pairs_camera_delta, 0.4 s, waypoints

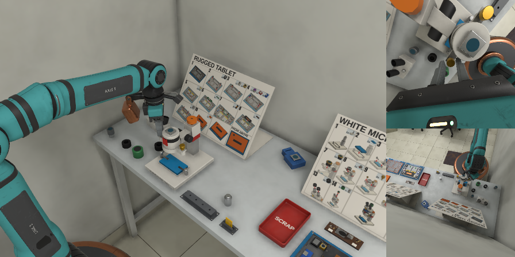R -119 5 1243, 9 81 58, 4 58 -82, 25. Base. Camera 934, -3 -78 -62

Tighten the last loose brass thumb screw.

position x=+0 y=+0 z=+0 rotation rx=-0.2 ry=+0.1 rz=+0.2 grip=-4 | base forward=+0 left=+0 turn_left=+0.0
